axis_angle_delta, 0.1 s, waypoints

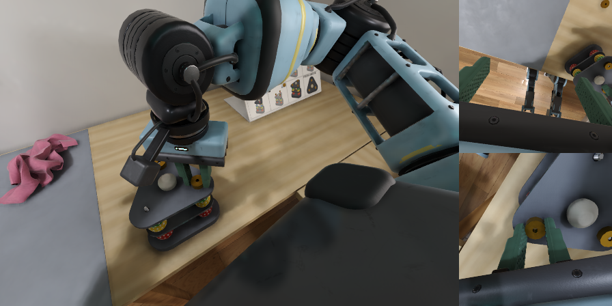R 386 -112 151, 0 0 -100, 70 71 0, 24. L 515 185 387, 0 0 -100, 0 -100 0, 110. Base. Head -38 48. Camera 207 -48 425, 53 -41 -75, -61 -79 0

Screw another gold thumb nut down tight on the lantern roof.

right position: 0.0 0.0 0.0; rotation: -0.02 0.02 -1.00 16.5; gripper: 0.0
left position: 0.0 0.0 0.1
base: 0.0 0.0 0.0
head: 0.5 -0.2
